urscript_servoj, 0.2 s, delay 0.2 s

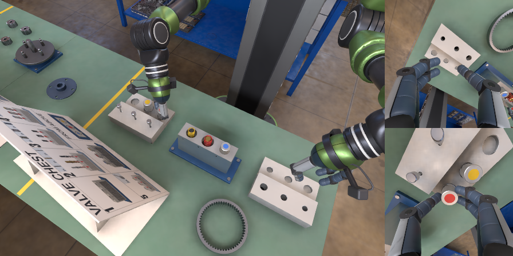R joints -1 -3 96 28 -67 130, 488 -169 897, -2 -2 -100, -70 -71 3, 25, tips 0 -22 146, 12 20 147, -12 21 147. L joints 13 8 102 36 -95 115, 527 265 1002, -1 3 -100, 51 -86 -3, 33, tips 0 25 146, 12 -24 147, -12 -24 147. Torso joints 775. Base. Camera 832 112 1490, -48 -24 -84, -50 87 4
servoj([-0.0155, -0.0527, 1.6828, 0.4924, -1.1675, 2.2759]) # right
rq_move(205) # right
set_thumb([0.000, -0.022, 0.146]) # right
set_index([0.012, 0.020, 0.147]) # right
set_middle([-0.012, 0.021, 0.147]) # right
servoj([0.2341, 0.1326, 1.7761, 0.6313, -1.6533, 2.0027]) # left
rq_move(189) # left
set_thumb([0.000, 0.025, 0.146]) # left
set_index([0.012, -0.024, 0.147]) # left
set_middle([-0.012, -0.024, 0.147]) # left
set_torso([0.775])
set_base([0.000, 0.000, 0.0000])

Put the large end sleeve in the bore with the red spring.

servoj([-0.0459, -0.0414, 1.7897, 0.4585, -1.2590, 2.3625]) # right
rq_move(237) # right
set_thumb([0.000, -0.015, 0.144]) # right
set_index([0.012, 0.014, 0.145]) # right
set_middle([-0.012, 0.017, 0.145]) # right
set_thumb([0.000, 0.026, 0.146]) # left
set_index([0.012, -0.025, 0.147]) # left
set_base([0.000, 0.000, 0.0002])
